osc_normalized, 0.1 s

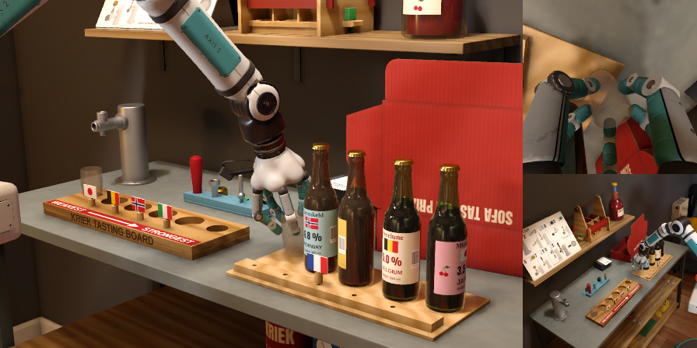R 682 -239 76, 33 -10 -94, 74 -59 32, 51, tips 0 -33 147, 29 -9 147, 20 27 147, -20 27 147, -31 -10 147. Camera -522 -933 510, 82 52 -24, 53 -85 -2

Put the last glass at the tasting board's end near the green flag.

[0.002, 0.005, 0.038, 0.000, 0.000, 0.000, 0.49, 0.000, 0.036, -0.013, -0.040, 0.013, -0.017, -0.027, -0.034, -0.014, 0.031, -0.036, -0.013, 0.043, 0.013, -0.018]
